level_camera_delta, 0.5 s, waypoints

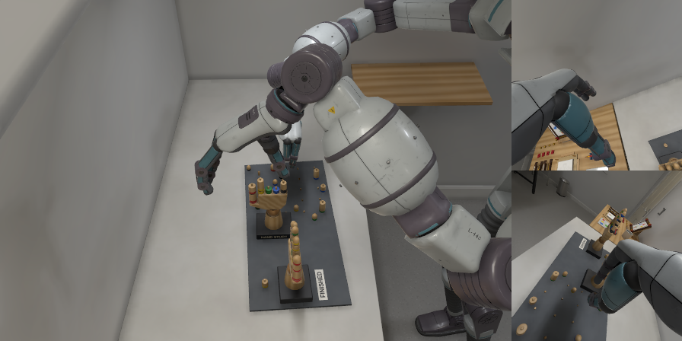R 57 1029 1115, -2 100 -8, -4 -8 -100, 11, tips 22 36 153, 23 80 155, 9 54 92. L -53 644 655, 0 100 0, 99 0 13, 119, tips 22 14 152, 30 -130 154, 6 -130 154. Base. Camera 1215, -4 69 72, 100 5 0

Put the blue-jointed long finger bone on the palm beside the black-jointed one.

R587603589509501499501t500499500i500501500m500500499 L500501500500500500500 B500500500
